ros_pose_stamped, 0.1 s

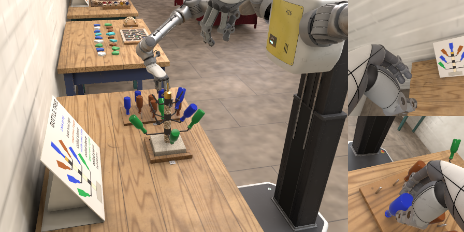R 525 -376 851, 0 0 -100, -50 86 0, 26, tips 15 30 134, 26 73 135, 7 72 136, -11 43 70. L 529 382 1345, 7 -16 -99, -91 -42 0, 39, tips 14 -23 134, 26 -78 136, 7 -78 136, -11 -43 71. Base. Camera 825 1168 1577, -20 -85 -48, -97 22 1
right_pose: {position: {x: 0.5250, y: -0.3762, z: 0.8510}, orientation: {x: -0.260, y: 0.966, z: 0.000, w: 0.001}}
right_gripper: {position: 0.0265}
right_thumb: {thumb_x: 0.0151, thumb_y: 0.0297, thumb_z: 0.1342}
right_index: {index_x: 0.0256, index_y: 0.0729, index_z: 0.1352}
right_middle: {middle_x: 0.0070, middle_y: 0.0719, middle_z: 0.1355}
right_ring: {ring_x: -0.0107, ring_y: 0.0432, ring_z: 0.0697}
left_pose: {position: {x: 0.5289, y: 0.3823, z: 1.3453}, orientation: {x: 0.840, y: -0.535, z: 0.072, w: 0.047}}
left_gripper: {position: 0.0391}
left_thumb: {thumb_x: 0.0140, thumb_y: -0.0229, thumb_z: 0.1343}
left_index: {index_x: 0.0260, index_y: -0.0784, index_z: 0.1359}
left_middle: {middle_x: 0.0069, middle_y: -0.0781, middle_z: 0.1355}
left_ring: {ring_x: -0.0110, ring_y: -0.0435, ring_z: 0.0710}
base: {forward: 0.0000, left: 0.0000, turn_left: 0.000}

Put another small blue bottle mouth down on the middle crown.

right_pose: {position: {x: 0.5248, y: -0.3762, z: 0.8509}, orientation: {x: -0.260, y: 0.966, z: 0.000, w: 0.001}}
right_gripper: {position: 0.0108}
right_thumb: {thumb_x: 0.0159, thumb_y: 0.0416, thumb_z: 0.1317}
right_index: {index_x: 0.0247, index_y: 0.0676, index_z: 0.1344}
right_middle: {middle_x: 0.0070, middle_y: 0.0659, middle_z: 0.1335}
right_ring: {ring_x: -0.0107, ring_y: 0.0432, ring_z: 0.0667}
left_pose: {position: {x: 0.5285, y: 0.3823, z: 1.3455}, orientation: {x: 0.840, y: -0.535, z: 0.073, w: 0.046}}
left_thumb: {thumb_x: 0.0135, thumb_y: -0.0231, thumb_z: 0.1343}
left_ring: {ring_x: -0.0111, ring_y: -0.0443, ring_z: 0.0706}
